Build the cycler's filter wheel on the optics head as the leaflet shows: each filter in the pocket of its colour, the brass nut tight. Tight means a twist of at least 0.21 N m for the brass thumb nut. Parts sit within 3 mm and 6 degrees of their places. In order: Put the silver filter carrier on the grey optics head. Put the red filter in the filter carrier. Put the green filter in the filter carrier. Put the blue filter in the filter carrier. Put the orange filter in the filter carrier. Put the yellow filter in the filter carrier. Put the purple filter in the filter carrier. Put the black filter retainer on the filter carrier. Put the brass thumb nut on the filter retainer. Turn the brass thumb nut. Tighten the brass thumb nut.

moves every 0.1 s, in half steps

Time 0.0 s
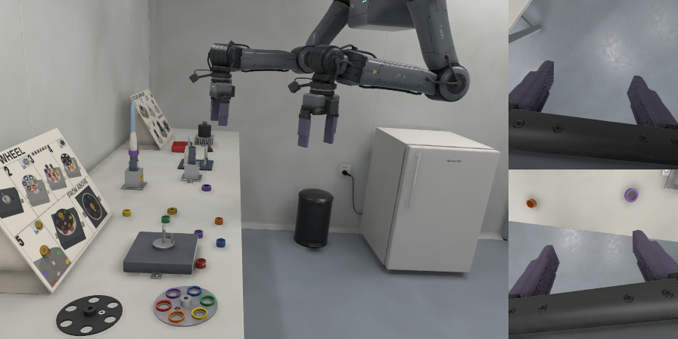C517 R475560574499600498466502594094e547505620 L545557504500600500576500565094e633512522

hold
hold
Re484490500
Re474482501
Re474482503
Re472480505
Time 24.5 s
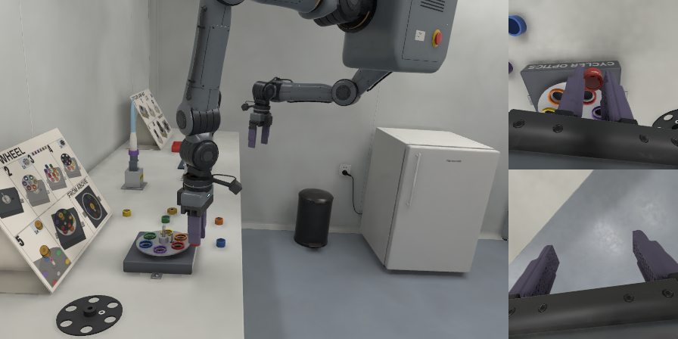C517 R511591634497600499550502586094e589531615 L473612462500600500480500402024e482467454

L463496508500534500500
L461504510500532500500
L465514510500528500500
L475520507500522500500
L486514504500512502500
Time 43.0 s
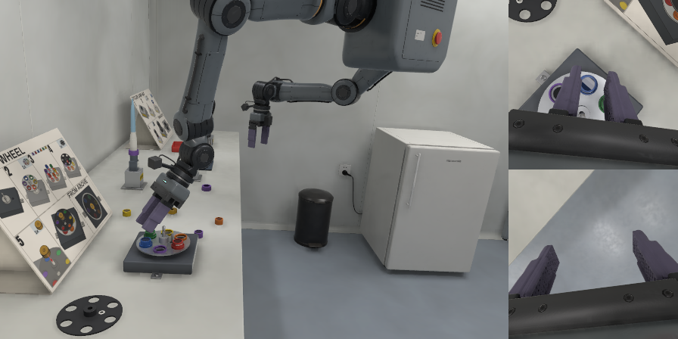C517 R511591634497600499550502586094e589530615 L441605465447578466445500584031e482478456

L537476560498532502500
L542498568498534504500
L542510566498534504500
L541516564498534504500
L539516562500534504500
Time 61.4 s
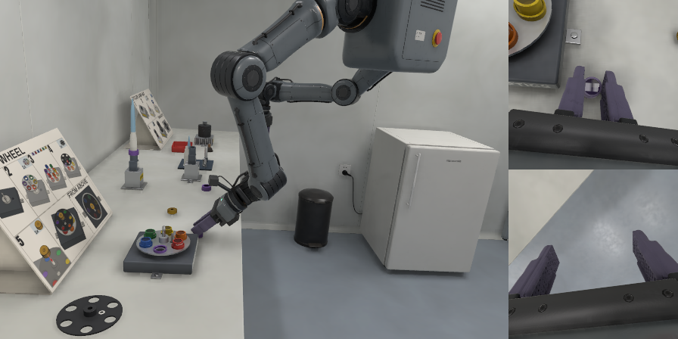C517 R511591634497600499550502586094e589531615 L467624501426567504505500600024e492514463

L497458494500496500500
L490438479500494500500
L484426462500492500500
L473430441500490502500
L465442423500488502500
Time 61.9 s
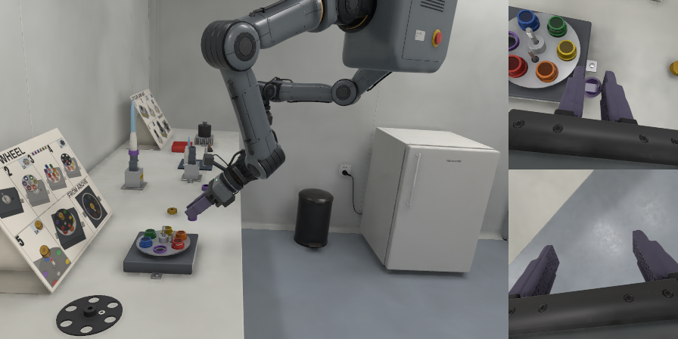C517 R511591634497600499550502586094e589531615 L462607491426567498497500600024e488499457

L462456412500488500500
L461466406500488500500
L461476404500488500500
L461488406500488498500
L465520421500488498500
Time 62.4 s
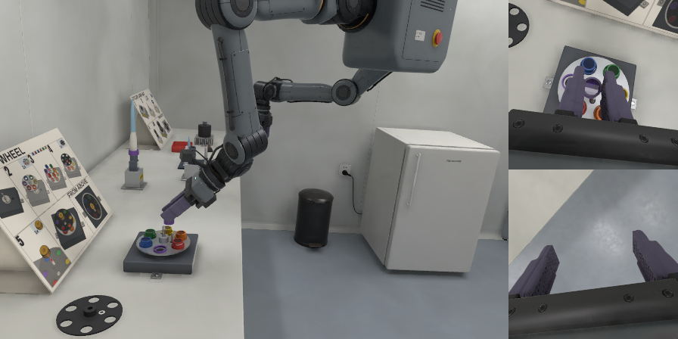C517 R511591634497600499550502586094e589531615 L451600465427567490486499599024e485480452

L473548441500490500500
L488556469500492500500
L499548488
L500528498
hold
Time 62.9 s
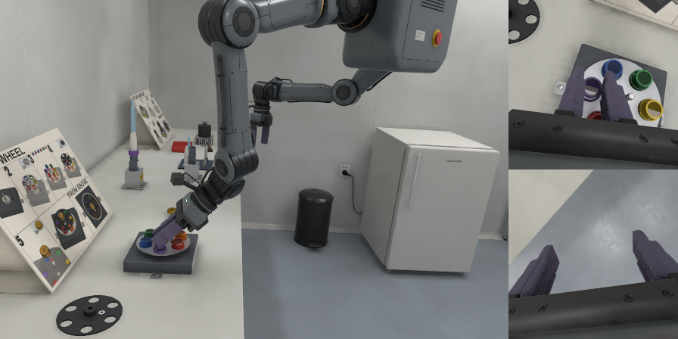C517 R511591634497600499550502586094e589531615 L449612458427567487481499598024e486488453

hold
hold
L500506502
L500510502
L500512502
L500510500
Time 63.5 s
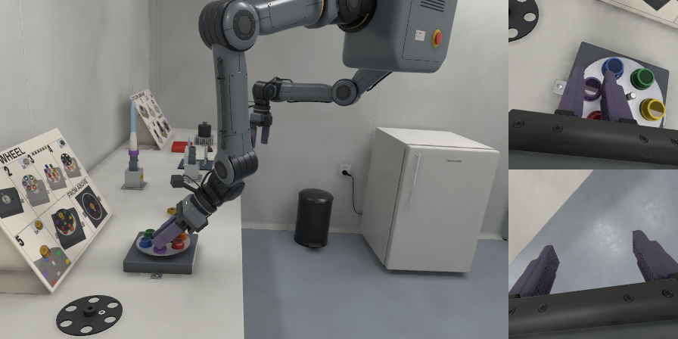C517 R511591634497600499550502586094e589531615 L449613459427567487481499598024e487490453

L500506500
hold
hold
L500500500500500500515
L500500500500500500507
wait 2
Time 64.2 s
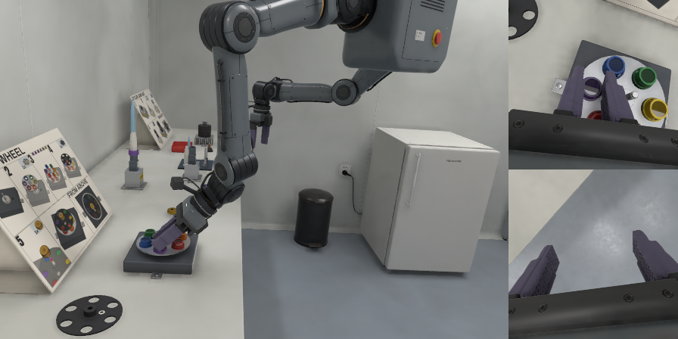C517 R511591634497600499550502586094e589531615 L449614459427567487481499598025e487491454

hold
hold
L500496500
L500482498498498500500
L495470491
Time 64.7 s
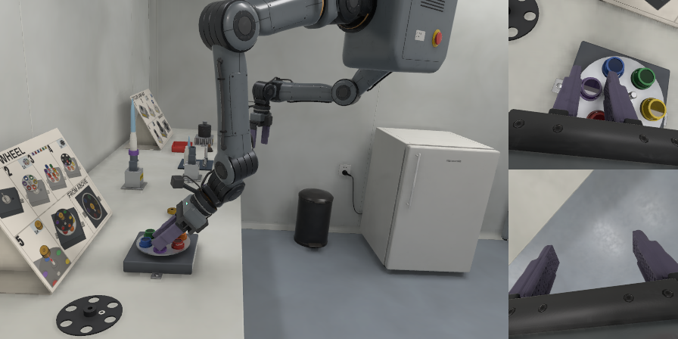C517 R511591634497600499550502586094e589531615 L449612459427567486481500598031e486489453

L482472466498494500500
L471484437500488502500
L463498422500484502500
L460510414498482502506
L458514412498480504500
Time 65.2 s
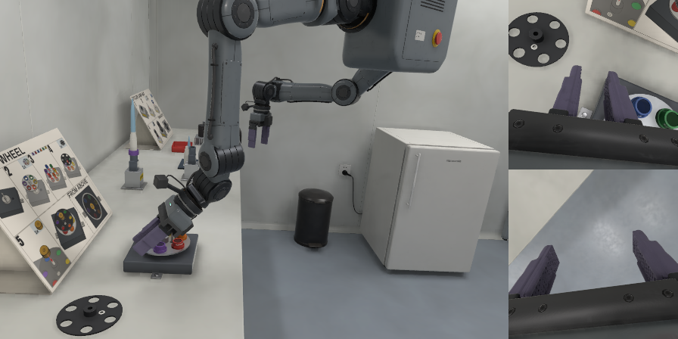C517 R511591634497600499550502586094e589531615 L440610442428566477470500595031e486485453

L460516412498480504500
L460518412498480502500
L460520414498480502500
L465520421498484502500
L470522431498486502500
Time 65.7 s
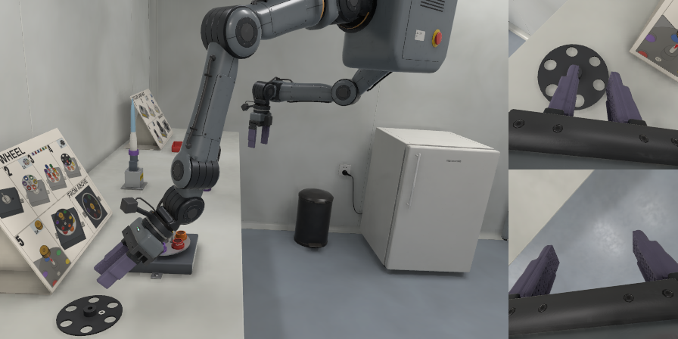C517 R511591634497600499550502586094e589531615 L429615418431563464453500588037e488494453

L478526450498490500500e510548515
L487528473500494500500
L493518491
hold
hold
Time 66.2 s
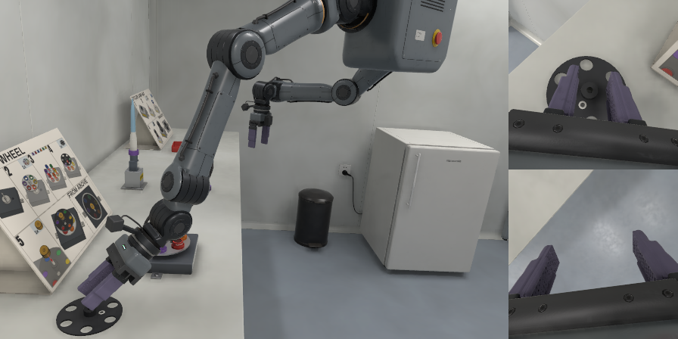C517 R511591634497600499550502586094e589531615 L426620410433563460449500586037e491503456

hold
L500514502
L500526500
L502526502
L500518500
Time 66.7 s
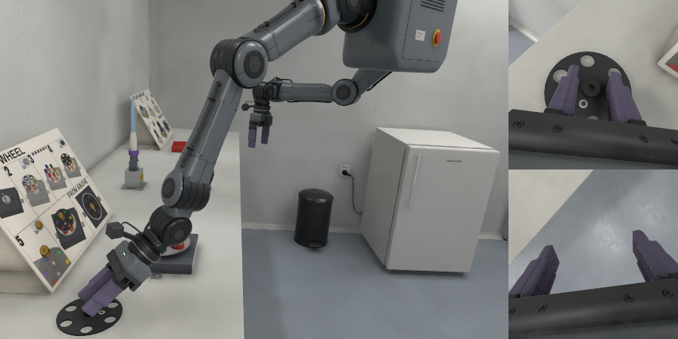C517 R511591634497600499550502586094e589531615 L426624410433563460449500586037e493508457

hold
L500504500
hold
L500500500498498500463
hold
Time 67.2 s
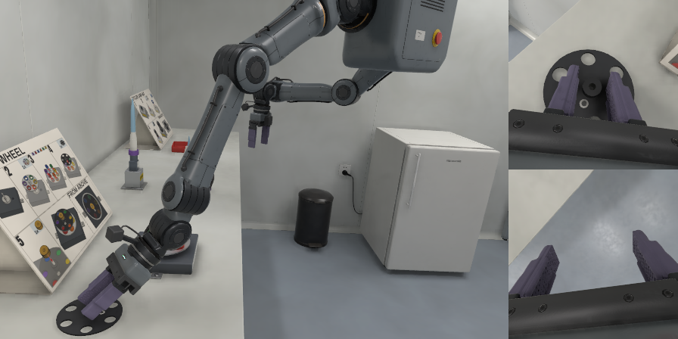C517 R511591634497600499550502586094e589531615 L426625410433562459448500586037e493510458

L500500502500500500500
L500500500
hold
hold
L500488500
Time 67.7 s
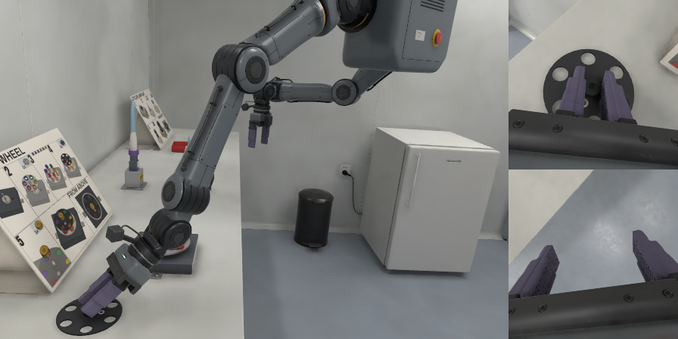C517 R511591634497600499550502586094e589531615 L426625410433562459448500586023e493510458

L500468502500502500500
L503446510
L509432527500504500500
L518434552500506500500
L528446573500508500500
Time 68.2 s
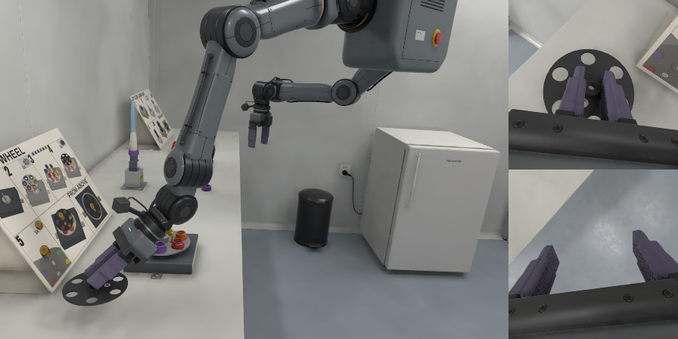C517 R511591634497600499550502586094e589530615 L427612415432562461450501587023e487490454

L534462589500510500500
L535474595500510500500
L535480599502508500500
L535482599502508500500
L535482599500510500500
